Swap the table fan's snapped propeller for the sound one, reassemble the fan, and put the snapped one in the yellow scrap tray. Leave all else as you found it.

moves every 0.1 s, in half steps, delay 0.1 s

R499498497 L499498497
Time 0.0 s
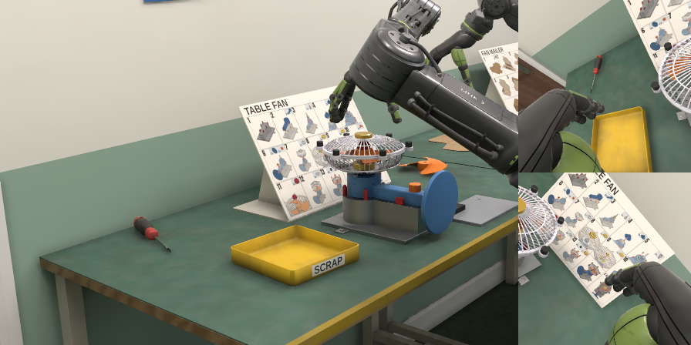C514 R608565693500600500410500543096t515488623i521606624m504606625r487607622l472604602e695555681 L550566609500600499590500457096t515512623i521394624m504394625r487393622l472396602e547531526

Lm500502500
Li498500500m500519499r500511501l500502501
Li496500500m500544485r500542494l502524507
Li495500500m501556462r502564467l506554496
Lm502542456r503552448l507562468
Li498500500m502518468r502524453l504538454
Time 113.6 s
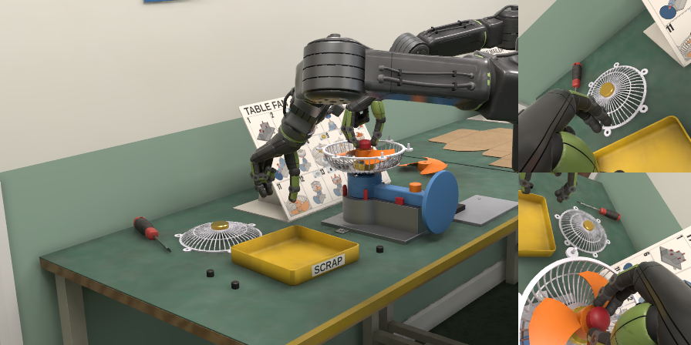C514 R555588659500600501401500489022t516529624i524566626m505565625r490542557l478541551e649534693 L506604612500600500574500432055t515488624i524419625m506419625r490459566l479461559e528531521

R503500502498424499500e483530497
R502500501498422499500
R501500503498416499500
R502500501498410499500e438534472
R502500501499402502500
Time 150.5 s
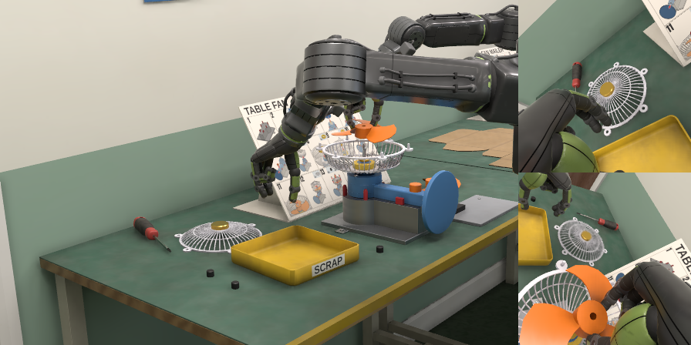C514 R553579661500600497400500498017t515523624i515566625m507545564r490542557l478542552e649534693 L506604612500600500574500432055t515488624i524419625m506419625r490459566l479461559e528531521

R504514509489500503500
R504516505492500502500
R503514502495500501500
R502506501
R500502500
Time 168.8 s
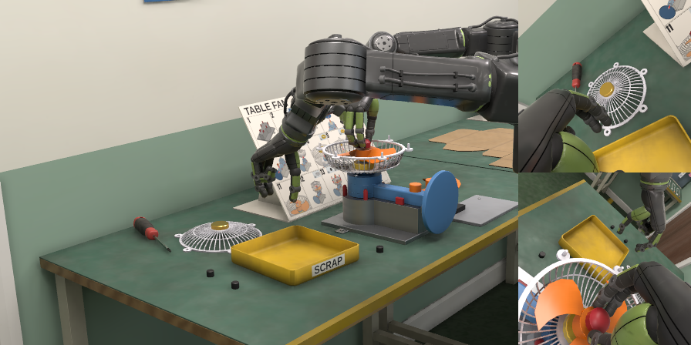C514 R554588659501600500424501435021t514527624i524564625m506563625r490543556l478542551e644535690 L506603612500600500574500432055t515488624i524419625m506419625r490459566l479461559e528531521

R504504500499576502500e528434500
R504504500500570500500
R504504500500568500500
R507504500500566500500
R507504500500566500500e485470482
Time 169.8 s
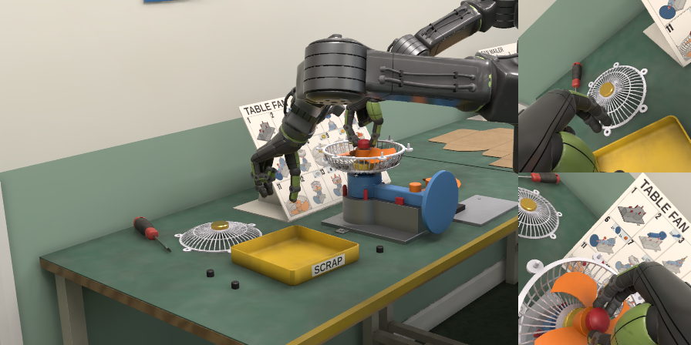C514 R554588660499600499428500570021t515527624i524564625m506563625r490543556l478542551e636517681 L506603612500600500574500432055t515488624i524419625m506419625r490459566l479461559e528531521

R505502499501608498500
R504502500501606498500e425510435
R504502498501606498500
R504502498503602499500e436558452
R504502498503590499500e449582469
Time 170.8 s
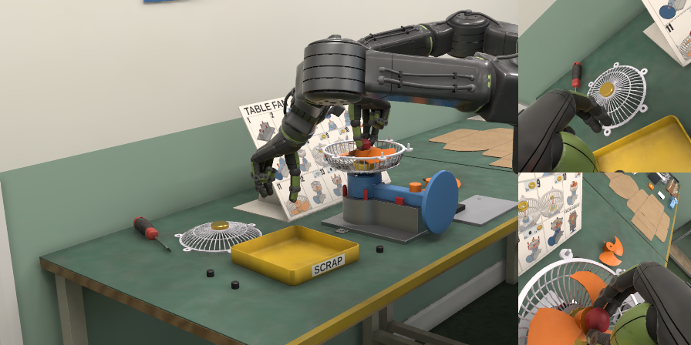C514 R555588659500600500559500581022t516527624i523564626m506563625r490543556l478542551e612532660 L506603612500600500574500432055t515488624i524419625m506419625r490459566l479461559e528531521

hold
R504500500499494502500t502516496i499490497m500495498
R504498500499486502500t501507498i500496499m500498499
R504498500500474500500t500499500i500501500m500501500
R502498501500458500500t500497500i500503500m500503500
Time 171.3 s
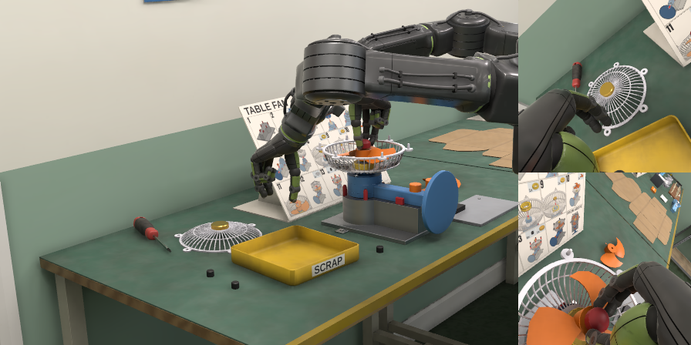C514 R555588659500600500550500586023t517526624i523566626m506564625r490543556l478542551e613531662 L506604612500600500574500432055t515488624i524419625m506419625r490459566l479461559e528531521

R502498501500438500500t499496500i499504500m500505500
R503498499500422500500t499493500i500508500m500509500r500499504l500499503
R504498500498410499500t498495500i500506500r500499503e548474548
R503498502498404499500t499498500m500504500r500498507l501498506
R503498502499402502500i501500499r500499504l500499503
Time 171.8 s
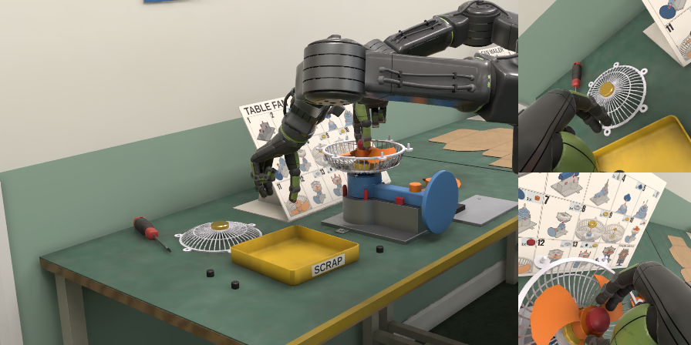C514 R555588660501600500477500597039t515520624i523573626m506573625r490541560l478540554e625525675 L506603612500600500574500432055t515488624i524419625m506419625r490459566l479461559e528531521

R503498499499400502500e569498556
R503498499497400501500r500500502l500500502
R503498499498402499500
R502498501499404502500r500500502e562518540
R500498500497406501500r500500502l500500502e551510528
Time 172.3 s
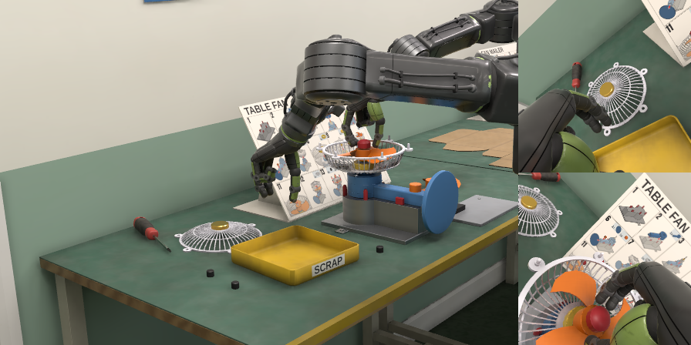C514 R555588659501600501408500539037t515520624i524573625m506573625r490541564l478539558e643527688 L506603612500600500574500432055t515488624i524419625m506419625r490459566l479461559e528531521

R502498501497412501500
R502496501497422501500e522518513
R502496501497426501500l501500501
R500498500499426502500e497538505
R502500501499428502500r500499501
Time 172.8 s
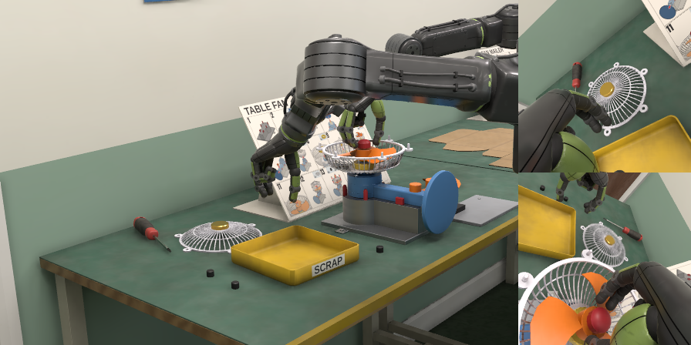C514 R554588659501600500407501464037t515520624i524573625m506573625r490541565l479539560e648533692 L506604612500600500574500432055t515488624i524419625m506419625r490459566l479461559e528531521

R502498501499422502500
R503498499500414500500
R501498498500408500500e434530467
R501498498500402500500
R502498497500402500500
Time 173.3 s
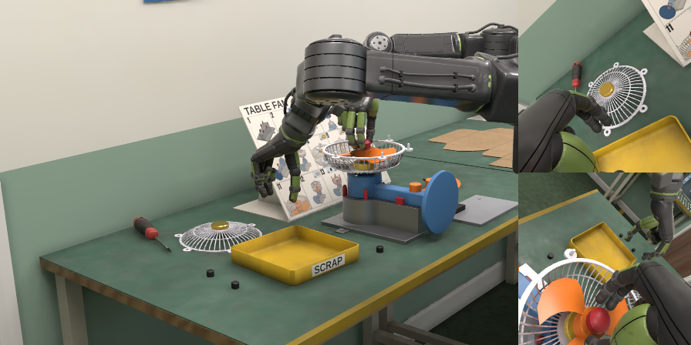C514 R554588659500600500462500407037t515520624i524573625m506573625r490540566l479539560e634544685 L506604612500600500574500432055t515488624i524419625m506419625r490459566l479461559e528531521

R504498498500410500500
R504498500500422500500
R504498500500442500500
R504496500503462499500
R504498500503482499500
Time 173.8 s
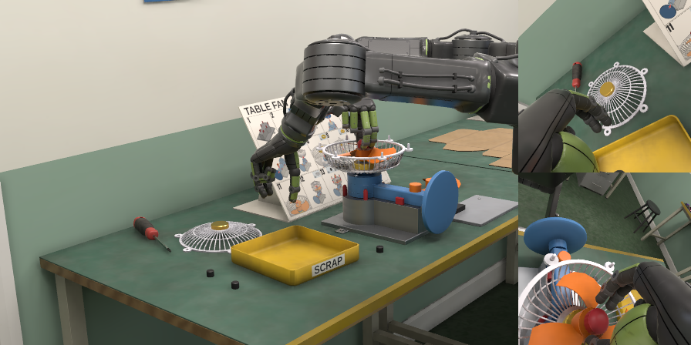C514 R554588659500600499525499403037t515520624i524573625m506573625r490540566l479539560e617544669 L506604612500600500574500432055t515488624i524419625m506419625r490459566l479461559e528531521

hold
hold
hold
hold
R503498502t500504500i500498500m500497500
R505498503502502501500t500505500i500497500m500496500
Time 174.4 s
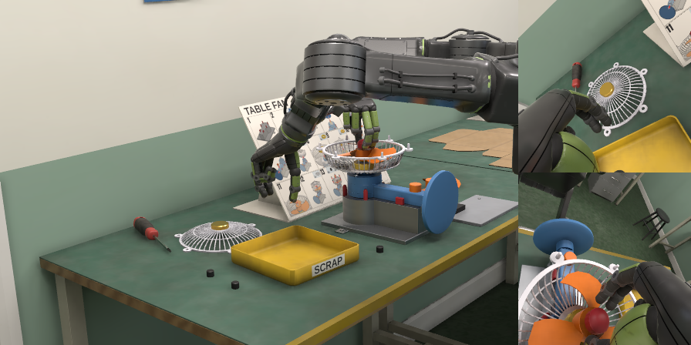C514 R554588659500600499527499404037t515520624i524573625m506573625r490540566l479539560e616543668 L506604612500600500574500432055t515488624i524419625m506419625r490459566l479461559e528531521

Ri500497500m500496500
R504498500500502500500t499504500i500496500m500496500
R504498500500504500500t499504500m500496500
R504498500500506500500t500504500i500497500m500496500e503494502
R504498500499514502500t500499500i500497500m500495500
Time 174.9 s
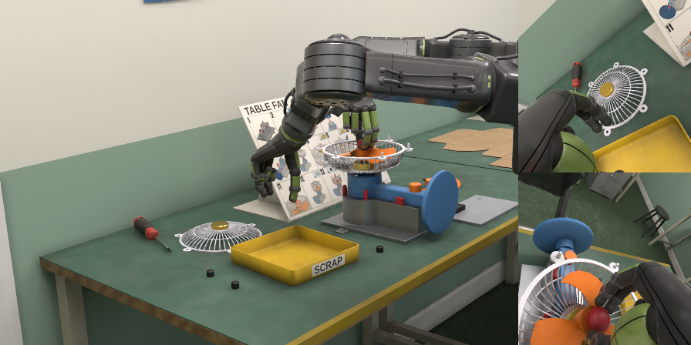C514 R554588660500600500524500403026t515526625i524568625m506567625r490540566l479539560e617543670 L506604612500600500574500432055t515488624i524419625m506419625r490459566l479461559e528531521

R505498499500526500500t500501500i500501501m500499500
R504500500500548500500t501508498i499499500m500497499r500501499l500500499
R503500502502570501500t502516496i499496499m500495498r500500497l500500497
R506500501500586500500t503519495i499493498m500493497e586502566
R507498500499598502500t503516496i499492498m499492497r500500497
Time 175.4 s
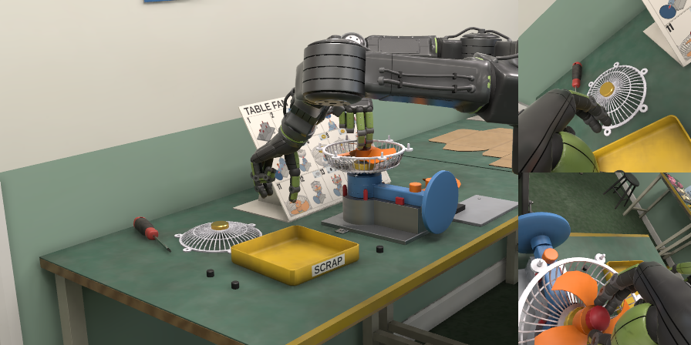C514 R554588660500600501481501402023t514529624i524567625m506566625r490540565l479539558e632544684 L506604612500600500574500432055t515488624i524419625m506419625r490459566l479461559e528531521

R507498497499600502500t503516496i499491498m499491497r500500497l501500498e582482550
R507498497499594502500r500500497l501501498e565456532
R505498499499586502500r500500497l501501498
R505498499499578502500t504517495r500500497l500500498
R504500498500572500500
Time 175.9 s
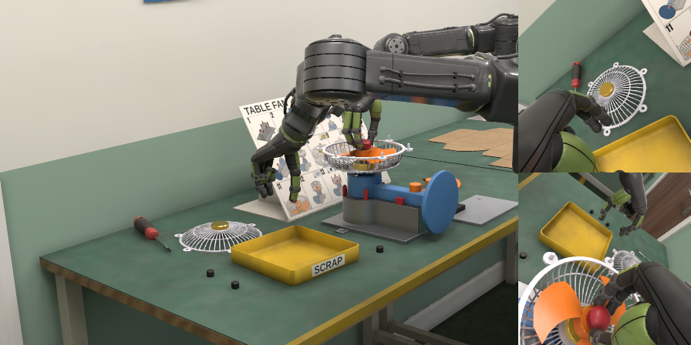C514 R555588660500600500412500452022t513529624i524567625m506566625r491540560l479540555e648533692 L506604612500600500574500432055t515488624i524419625m506419625r490459566l479461559e528531521

R504500498502570501500r500501497l500500498e501436487
R504500498502570501500e492446483
R504500498500570500500e485488491
R504500498501582498500t504516495r499501499l500501498e469524493
R503500499503596499500
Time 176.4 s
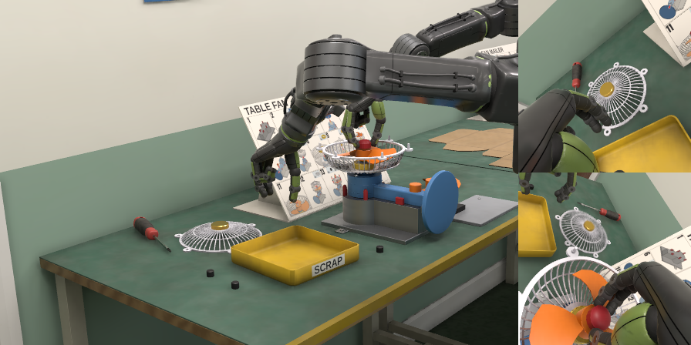C514 R555588659500600499401500517021t514529624i524567625m506566625r491541557l479540552e646526689 L506604612500600500574500432055t515488624i524419625m506419625r490459566l479461559e528531521

R501500498503604499500
R501498498503606499500r500502499
R501498498503608499500
R501498498503608499500e418498434
R501498498503606499500e423500430
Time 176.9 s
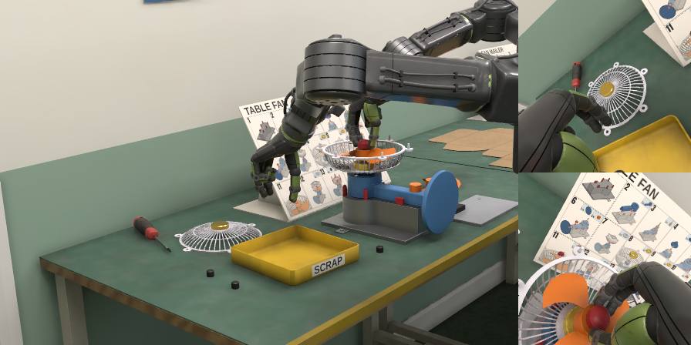C514 R555588659500600499459501591022t514529624i524567625m506565625r490543556l478541551e627525676 L506604612500600500574500432055t515488624i524419625m506419625r490459566l479461559e528531521

R501498498503606499500
R500496500502598501500e439550447
R500498500500584500500
R503498499501566498500
R503496499501548498500e474502461
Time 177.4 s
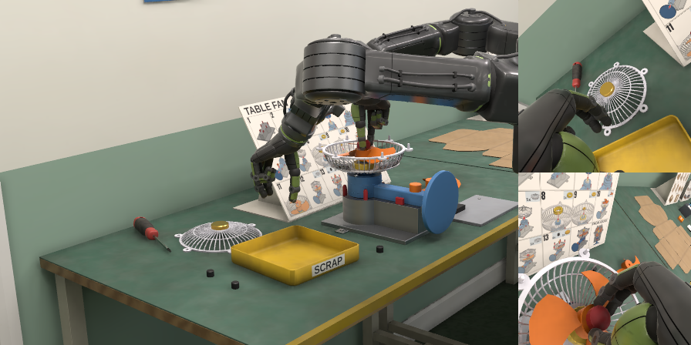C514 R554588659500600500544501590022t514529624i524567625m506565625r490543556l478541551e613533663 L506604612500600500574500432055t515488624i524419625m506419625r490459566l479461559e528531522

R503496499500528500500t504513497i498493498m500493497l500501500
Rt504511497i498494498m500494497
R504498500500502500500
hold
Rt502512497m500495498
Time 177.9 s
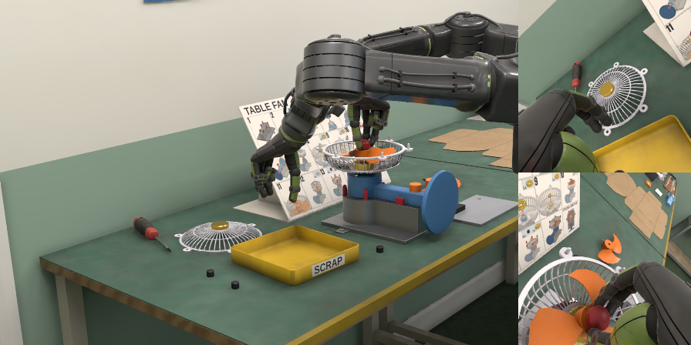C514 R554588659500600500560500580022t516528624i523567625m506565625r490543556l478542551e611533660 L506604612500600500574500432055t515488624i524419625m506419625r490459566l479461559e528531521

R503496499
R503496499500498500500t501508498i500496499m500497499
R503496499500494500500t500502500i500499500m500499500
R504494500500484500500t500498500i500501500m500501500
R504494500500470500500t500496500i500503500m500503500
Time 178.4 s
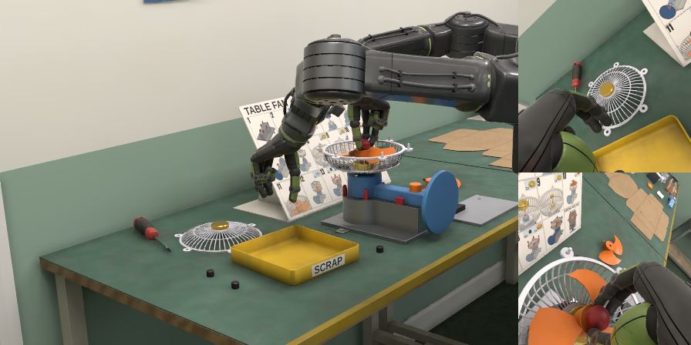C514 R554588659500600500555500584025t516527625i524568625m506566625r490543556l478542551e612532661 L506604612500600500574500432055t515488624i524419625m506419625r490459566l479461559e528531521

R504494500500454500500t500494500i500506500m500506500r500499501l500500501
R504496500500434500500t500494500i500506500m500507500r500497503l500498504
R504498500500418500500t500496500i500502500r500498506l500499503e542496551
R504498500500410500500r500500505l500499504
R504500500499404502500r500500503e559488557
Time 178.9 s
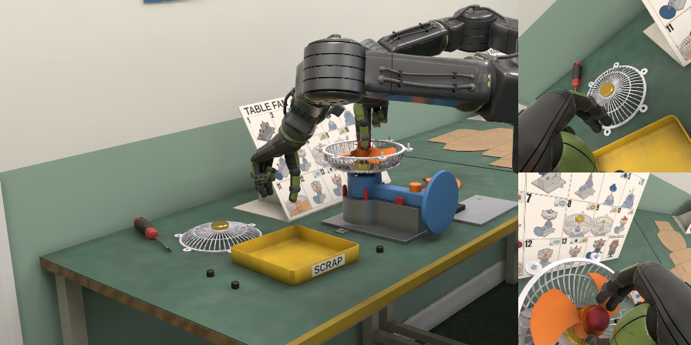C514 R554588659500600500492500600037t515521624i524573625m506573625r490541561l478541554e621529673 L506604612500600500574500432055t515488624i524419625m506419625r490459566l479461559e528531521

R504498500497400501500r500500502l501498504
R506498501498402499500r500500502
R504498500500402500500r500500502l501499503e570504550
R503500502499402502500r500500502
R503498502497402501500r500500502
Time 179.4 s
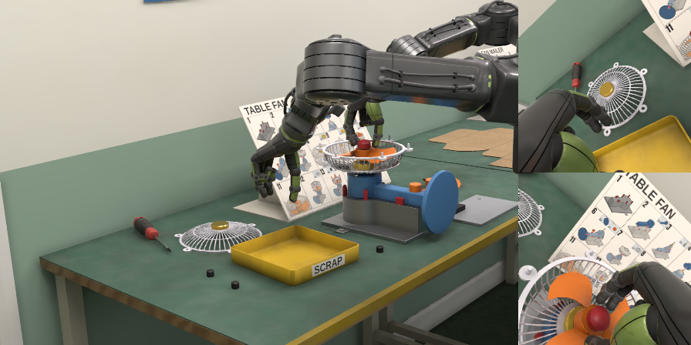C514 R555588659500600501415500552037t515520624i524573625m506573625r490541564l479539559e640529688 L506604612500600500574500432055t515488624i524419625m506419625r490459566l479461559e528531521

R503498502498406499500l500500501
R501498503497414501500r500499501e535518519
R501500503497420501500
R501498503497424501500
R502498501497426501500
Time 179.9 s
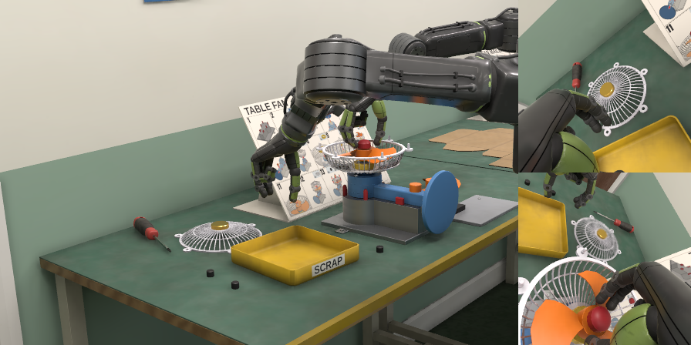C514 R555588659501600501404501474037t515520624i524573625m506573625r490540566l479539560e649536693 L506604612500600500574500432055t515488624i524419625m506419625r490459566l479461559e528531521

R502498501497422501500e478532494
R502498501500416500500
R500496500500410500500
R501498498500406500500
R500498500499402502500
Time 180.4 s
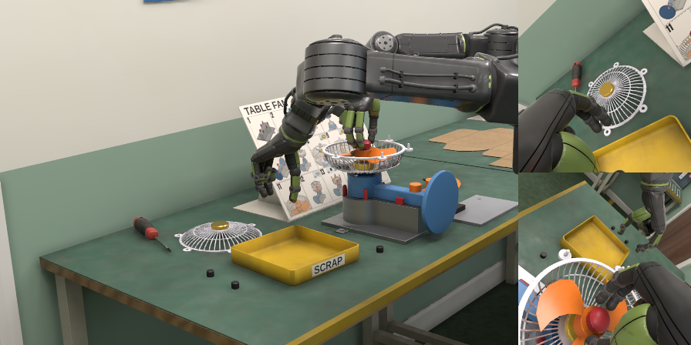C514 R555588660501600500452501412037t515520624i524573625m506573625r490540566l479539560e637545687 L506604612500600500574500432055t515488624i524419625m506419625r490459566l479461559e528531521

R502498501499404502500e410500436
R503498499500414500500
R503496499503432499500
R503498499503450499500
R504498500503470499500
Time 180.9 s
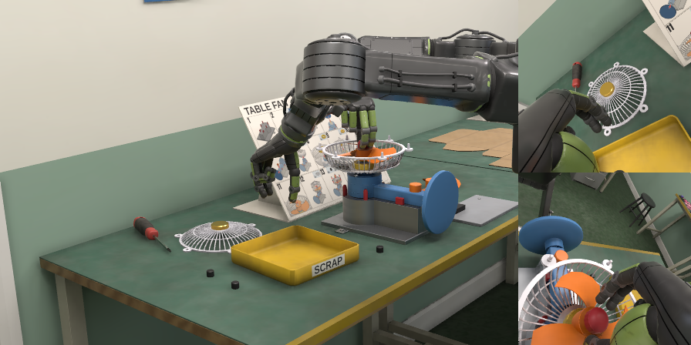C514 R554588659500600499522499402037t515520624i524573625m506573625r490540566l479539560e617544670 L506604612500600500574500432055t515488624i524419625m506419625r490459566l479461559e528531521

hold
hold
hold
R504500500t500503500i500498500m501498500
R504502500t500505500i500495500m501495500
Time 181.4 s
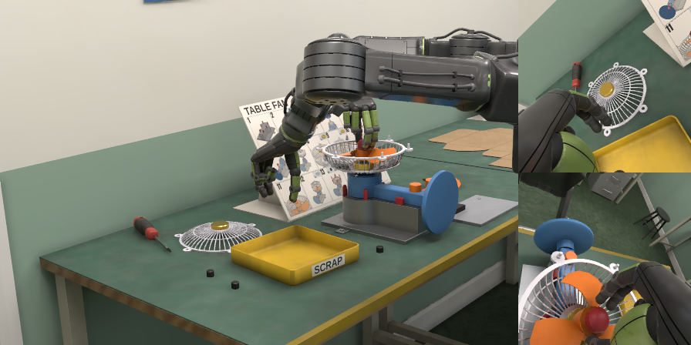C514 R554588660500600500527500404037t515521624i524572625m506573625r490540566l479539560e616543668 L506604612500600500573500432055t515488624i524419625m506419625r490459566l479461559e528531521

R504502500
R504500500500502500500t499505500i500495500m500495500
R504498500500504500500t499504500i500495500m500495500
R504498500500506500500t500504500i500499500m500495500
R505498499501514503500t500501500i500499500m499500500
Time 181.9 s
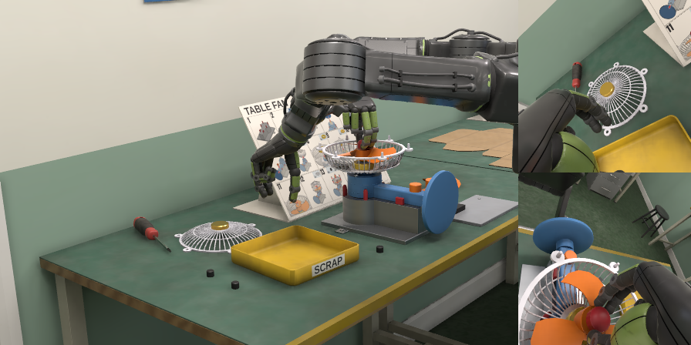C514 R554588660501600500524500403025t515527625i524567626m507566626r490540566l479539560e617544669 L506604612500600500574500432055t515488624i524419625m506419625r490459566l479461559e528531521

R505498499501528503500t501507498i499496499m499498499r500500499l500500499
R504500500500548500500t501514496i499493498m499495497r500500497l501500497e546504547
R504500500500568500500t503517495i499491498m500492497
R504498500500588500500i499491497r500500497
R504498500499600502500i499490498m500492498r500500497l501500497e590496564
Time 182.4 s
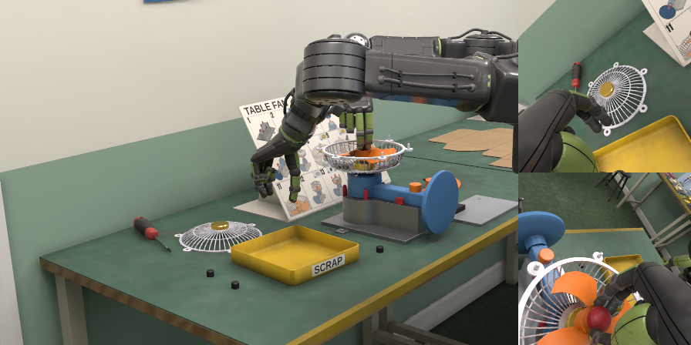C514 R554588660501600501472501404022t514529624i524566625m506566625r490540563l479539557e632545684 L506604612500600500574500432055t515488624i524419625m506419625r490459566l479461559e528531521

R504498500499600502500
R505498499499594502500r500500497e568462534
R505500499499586502500i498491497r500500497l500500498
R504500500502578501500
R504500500502574501500
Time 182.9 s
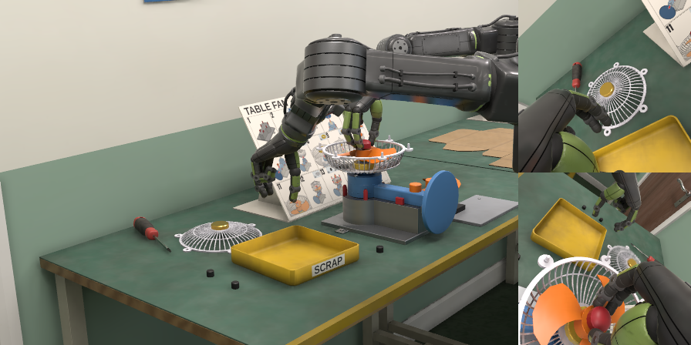C514 R555588660500600500409500458021t514529624i524566625m506565625r491540559l479539553e648535692 L506604612500600500574500432055t515488624i524419625m506419625r490459566l479461559e528531521

R504500500500572500500t503516495r499501498l500501498
R505500499500572500500e494470491
R504500498502574501500e481506493
R504500498503586499500e462524489
R503500499501600498500m500492497r500502499l500501499
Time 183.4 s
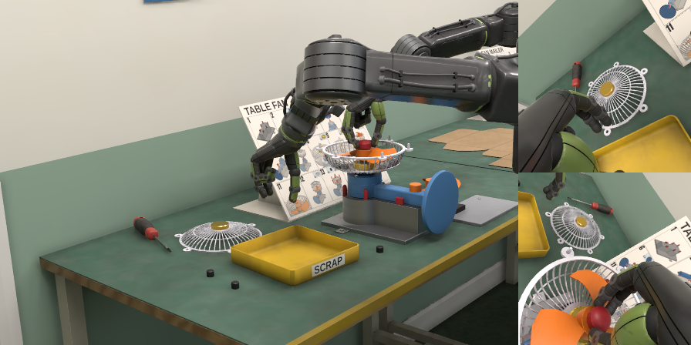C514 R555588659500600500404500529021t515529624i524566625m506566625r490540557l479540552e645532691 L506603612500600500574500432055t515488624i524419625m506419625r490459566l479461559e528531521

R501500498501606498500e427488458
R501498498503606499500
R502498497503608499500e417494440
R501498498503606499500e418490431
R503498499501606498500
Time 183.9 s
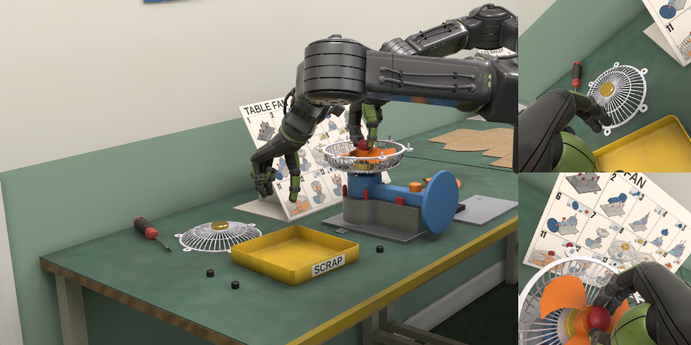C514 R555589659499600500472500596022t515529624i524566625m506565625r490542556l478541551e626529677 L506603612500600500574500432055t515488624i524419625m506419625r490459566l479461559e528531521

R503498499501604498500e430508430
R501498498501594498500
R501496498501582498500
R503496499501562498500e466516456
R503496499500544500500e476504467
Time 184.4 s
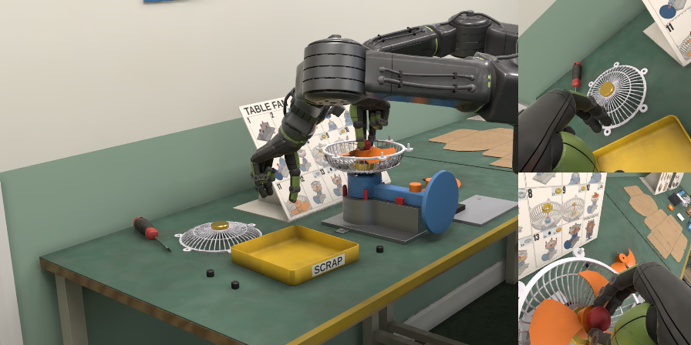C514 R554589659500600500551500586022t515529624i524566625m506565625r490542556l478541551e613533662 L506604612500600500574500432055t515488624i524419625m506419625r490459566l479461559e528531521

R504496498500524500500
hold
hold
hold
R504496500500494500500t501509498i499495499m500496499
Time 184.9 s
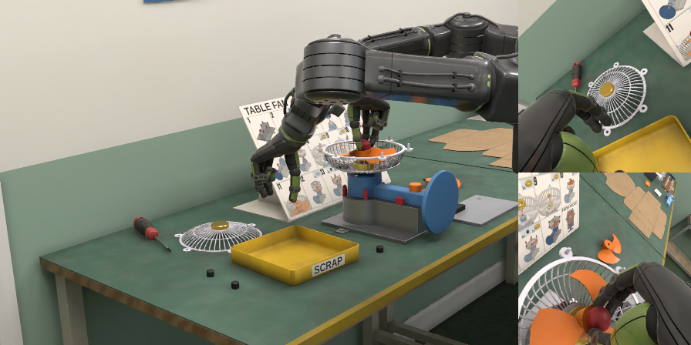C514 R554589659500600500560500580022t515529624i524566625m506565625r490542556l478541551e611533660 L506604612500600500573500432055t515488624i524419625m506419625r490459566l479461559e528531521

R504494500500486500500t500501500i500499500m500499500
R504494500500474500500t500498500i500502500m500502500
R504494500500458500500t500496500i500504500m500504500
R504494500500438500500t500494500i500506500m500507500r500499502l500499501
R504496500499422502500i500505500m500506500r500499504l500499503
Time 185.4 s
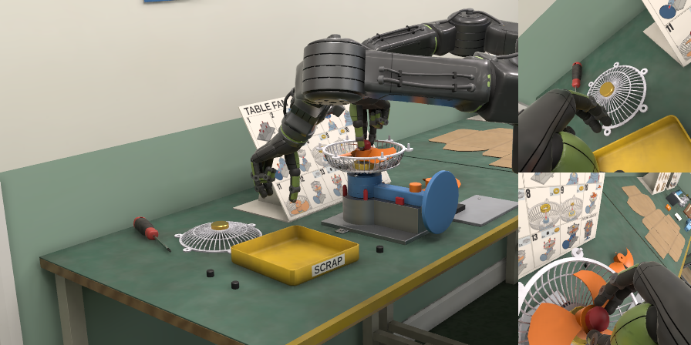C514 R554588659500600500530499595030t515524624i524570626m506570625r490542556l478541551e616530666 L506604612500600500574500432055t515488624i524419625m506419625r490459566l479461559e528531521

R504498500499410502500i500503500l501498507
R503500502500404500500m500501500r500499506
R503500502498400499500r500499505
R504498500498400499500r500499504l500500502
R504498500499400502500l500500502
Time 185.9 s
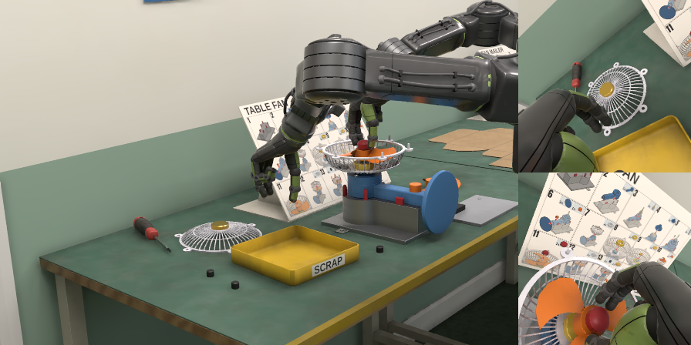C514 R555588659500600500442500582037t515521624i524573626m506573625r490540564l479539558e632528682 L506604612500600500574500432055t515488624i524419625m506419625r490459566l479461559e528531521

R504500500497402501500r500500502e571514548
R504498500498402499500
R503496502499406502500
R502498504497414501500
R501500503497420501500
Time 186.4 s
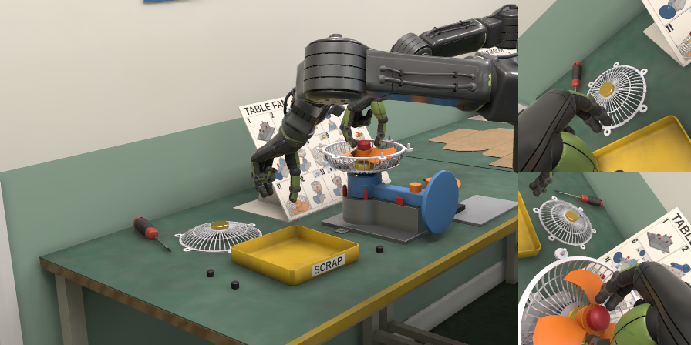C514 R555588659501600501400501506037t515521624i524573626m506573625r490540566l479539560e648533692 L506604612500600500574500432055t515488624i524419625m506419625r490459566l479461559e528531521

R500498500497422501500
R502498501497424501500e495532501
R501498503499424502500e484524495
R502498501500418500500
R502498501500412500500
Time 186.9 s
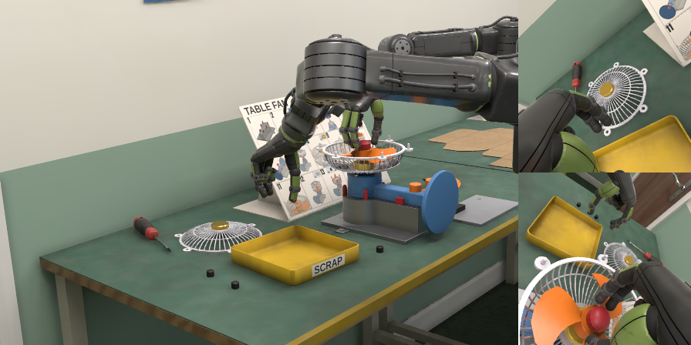C514 R555588660500600500422501437037t515521624i524573626m506573625r490540566l479539560e645541692 L506604612500600500574500432055t515488624i524419625m506419625r490459566l479461559e528531521

R502498501500406500500
R502498501500404500500
R501498498500404500500e409500438
R501498498500410500500
R503496499502426501500
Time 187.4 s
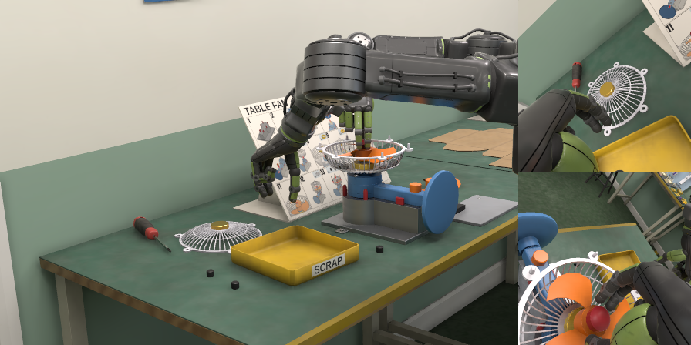C514 R554588660500600499499499400037t515521624i524573626m506573625r490540566l479539560e624545678 L506604612500600500574500432055t515488624i524419625m506419625r490459566l479461559e528531521

R505498499502444501500
R504498500503466499500
R504498500503486499500
hold
hold
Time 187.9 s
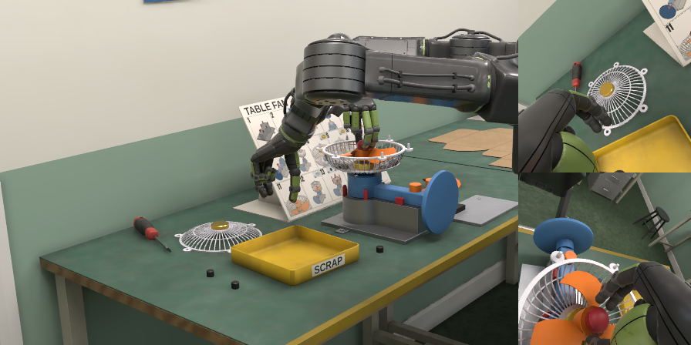C514 R554588660500600500527500404037t515521624i524573626m506573625r490540566l479539560e616544669 L506604612500600500574500432055t515488624i524419625m506419625r490459566l479461559e528531521

hold
R503500499t500505500i500494500m500495500
R503502499
Ri500494500m500495500
R504500500500502500500t500504500i500494500m500495500
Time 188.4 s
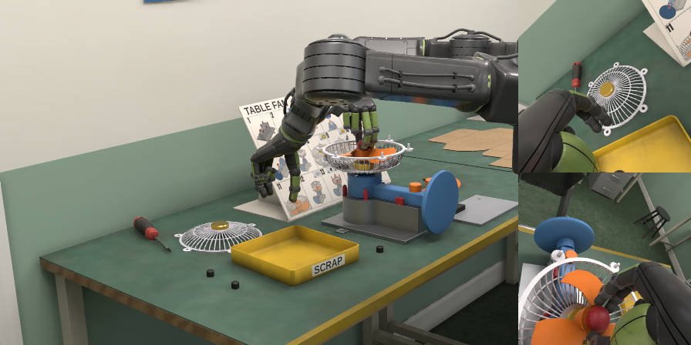C514 R554588660500600500527500404027t515525624i524568626m506568625r490540566l479539560e616544669 L506604612500600500574500432055t515488624i524419625m506419625r490459566l479461559e528531521

R504500500500504500500t500504500i500499500m500495500
R504498500500506500500m500499500
R504498500500514500500t500503499i499496499m500498499
R504500500500528500500t501509497i499492498m500495497r500501498l500501498
R504500500500548500500t501511497i499491498m500493497r500500497l501500497e545502549
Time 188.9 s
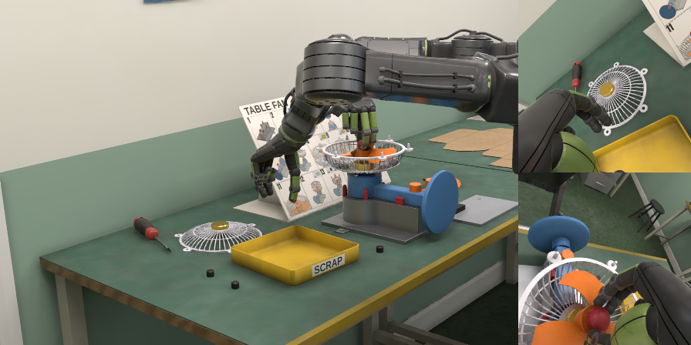C514 R554589660500600500514500401024t515527624i524566626m506566625r490540565l479539559e620545673 L506604612500600500574500432055t515488624i524419625m506419625r490459566l479461559e528531521

R504498500500568500500t502512497l501500497
R506498501502588501500t502514497m500493498r500500497l501501497
R506498501501600503500t503515496i498492498r500500497l501500497e593498566
R504498500499600502500t503516496m500492498l500500498
R505500499499594502500r500500497l500500498e568464534
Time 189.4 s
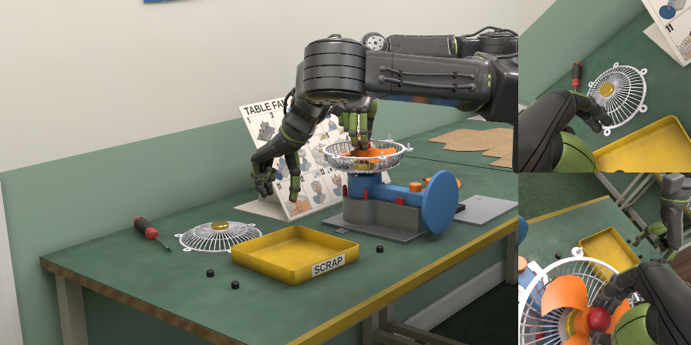C514 R555588660501600501439501421022t514528624i524565625m506566625r490540561l479539555e641544689 L506603612500600500573500432055t515488624i524419625m506419625r490459566l479461559e528531521

R504500498499586502500t504515496l500500498
R504500500499578502500
R504500500500574500500m499492497r500501498l500501498e519442500
R505500499502574501500
R504500498502572501500e491478492
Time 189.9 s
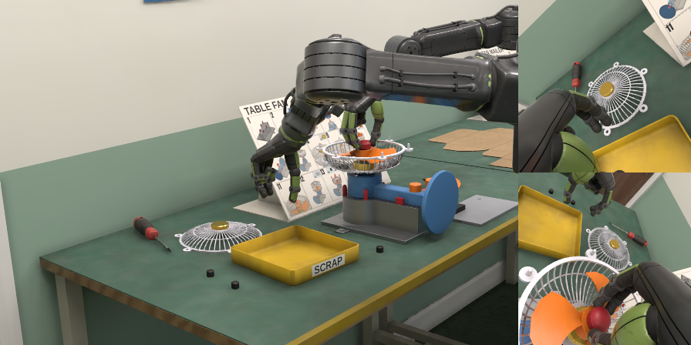C514 R555588659500600500401500484022t515528624i524565626m506565625r491541557l479540552e649529692 L506604612500600500574500432055t515488624i524419625m506419625r490459566l479461559e528531521

R504500498500574500500i498491497r499501499l500501499e481518496
R503500499500586500500e462528489
R503500499500600500500
R502500497500606500500r500502499
R502498497501606498500e418484446
